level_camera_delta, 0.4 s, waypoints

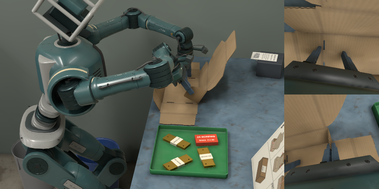R 162 976 1681, 55 83 -8, -13 0 -99, 3. L 164 1025 1880, 7 100 -2, -30 0 -96, 66. Base. Camera 1040, -2 51 86, 100 4 0

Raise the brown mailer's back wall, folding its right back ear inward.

R482530506502498522501 L500515503501498501500 B500500500
